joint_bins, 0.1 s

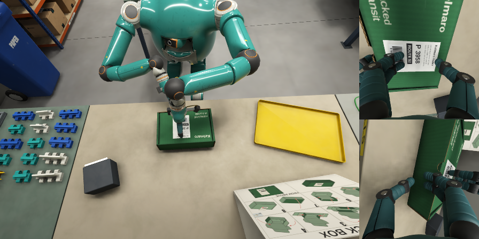R joints 78 39 -54 129 28 -82 56, 491 44 49, 62 45 -64, 52 38 77, 18, tips 0 -18 146, 12 17 147, -12 16 147. L joints 112 46 -66 79 85 -96 -111, 606 93 97, 12 3 -99, 97 21 13, 63, tips 0 42 145, 12 -39 147, -12 -39 147. Torso joints 384. Base. Camera 909 201 785, -43 -15 -89, -17 98 -9

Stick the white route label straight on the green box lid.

128 128 128 128 128 128 128 37 128 128 128 128 128 128 128 128 128 127 130 129 135 128 127 133 153 128 128 128 128 128 128 128 128 128 128 128 128 128
